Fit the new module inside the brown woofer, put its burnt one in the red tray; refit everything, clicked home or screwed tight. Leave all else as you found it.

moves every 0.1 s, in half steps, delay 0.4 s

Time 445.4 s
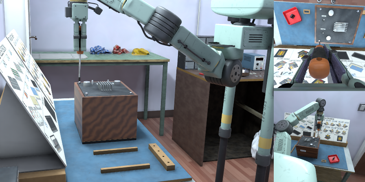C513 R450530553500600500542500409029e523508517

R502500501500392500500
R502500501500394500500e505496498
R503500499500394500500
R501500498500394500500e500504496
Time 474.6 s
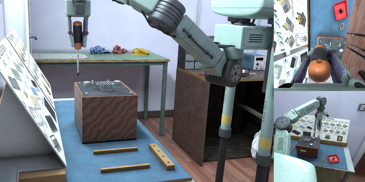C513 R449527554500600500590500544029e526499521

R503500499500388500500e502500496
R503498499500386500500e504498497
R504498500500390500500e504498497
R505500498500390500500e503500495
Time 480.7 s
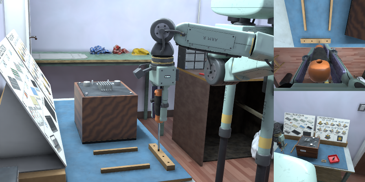C513 R523572487503600501471500596029e610524481

hold
R500502500500500500510
hold
hold
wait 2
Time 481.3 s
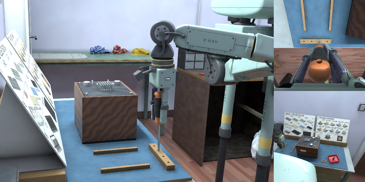C513 R523573487503600501471500596029e611524481

R500496500498500504500
R500494500497500505500
hold
R498498499
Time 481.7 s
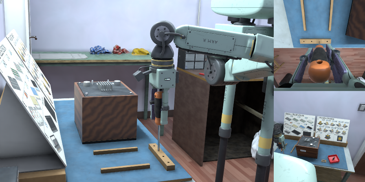C513 R523573487503600501471500596040e611525481

hold
hold
R502500501499500502460
hold
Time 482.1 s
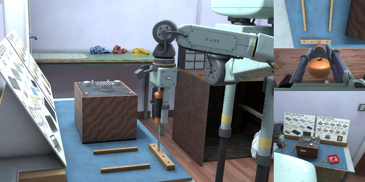C513 R523572487500600500471500596040e612525481

R500500500
hold
hold
hold
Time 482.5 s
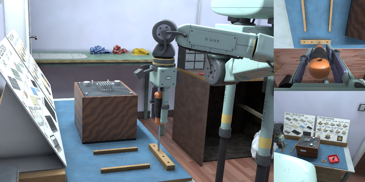C513 R523572487500600500471500596039e612525481

hold
hold
hold
hold
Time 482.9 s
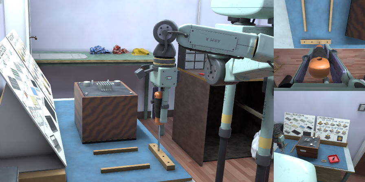C513 R523572487500600500471500596029e612525481

R500476500
R500454500
R500438500
R499446502
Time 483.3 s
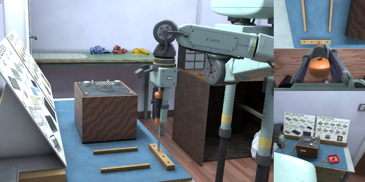C513 R523572487500600500471500596029e612525481

R500466500
hold
hold
hold
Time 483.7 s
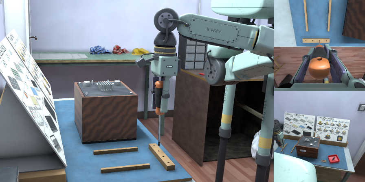C513 R523563487499600499471500596029e612521482

hold
R497478501502488501500
R492452503502476501500
R478428511500464500500e463464506
R462416521498454499500e438480493
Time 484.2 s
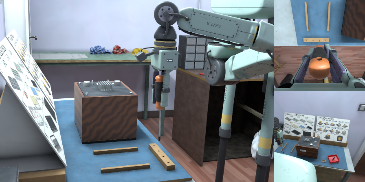C513 R523560487500600500471500596029e611519483

R441416531500448500500e412494484
R428430539500448500500e402488490
R420442546501448498500e398476501
R415452551500448500500e402466515
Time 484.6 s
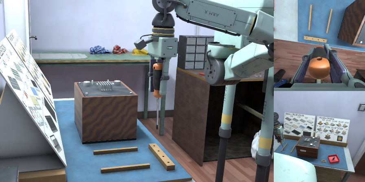C513 R520549489499600500452500588029e608514484

R412460553500448500500e410456526
R410466557499446502500e415450537
R410472561499446502500e418456541
R411476564499446502500e407478535
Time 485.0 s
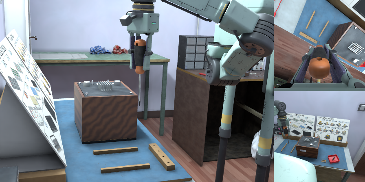C513 R505534498500600501423500563029e588511483

R416482567499448502500e408490534
R419488570499448502500e407500535
R419488578499446502500e413494547
R425492580499448502500e422490554
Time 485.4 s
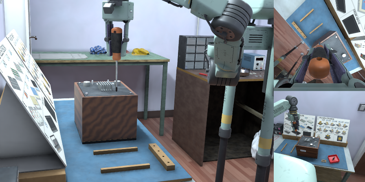C513 R486527511500600500404500528029e569501490

R430494588501446503500e424494555
R434496589501448503500e426500556
R439502588499448502500e432502557
R446508587499450502500e438504558
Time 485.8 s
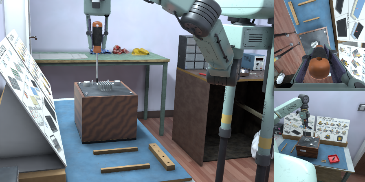C513 R469524527500600500401500489029e549500499

R462520564499460502500
R474526541502470501500
R489520517502484501500
hold
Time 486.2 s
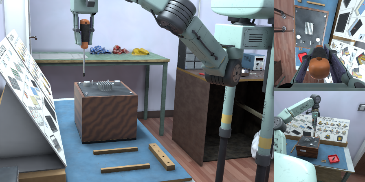C513 R454524548500600499414500449029e530499516

hold
hold
R500508500500488500500
R500516500500476500500
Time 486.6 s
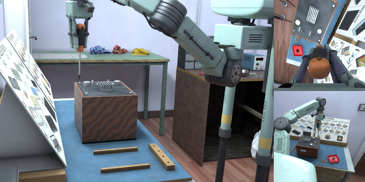C513 R451528554500600500422499437029e527500519

R500518500500482500500
R501516498500500500500
R501510498500538500500
R500504500500574500500
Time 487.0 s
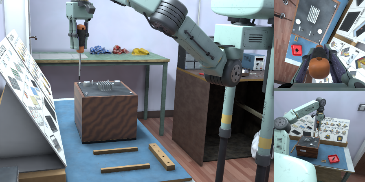C513 R451529554499600500426499433029e527500518

R498504499500590500500
R498504499500594500500
R499504497502596501500
R499504497502596501500
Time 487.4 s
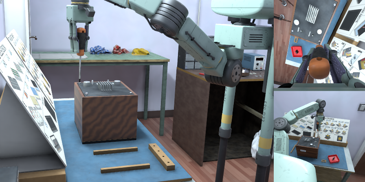C513 R451531554499600500418499443029e527501517

R498504499500596500500
R498504499500596500500
R500502500500596500500
R498502499500588500500
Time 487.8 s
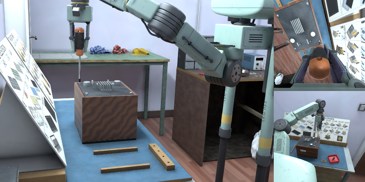C513 R451531554499600500400499508029e526505516

R498502499500556500500
hold
R500502500500504500500
hold
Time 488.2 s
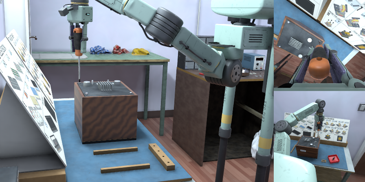C513 R451532554500600500434500575029e523509515

hold
R498502499500540500500
R498502499501580498500
R498502499501596498500
R500502500502598501500
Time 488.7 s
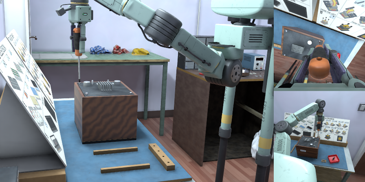C513 R451532554500600500442500582029e523509515

R500502500502600501500e501502498
R499502502500590500500
R499502502500560500500
hold
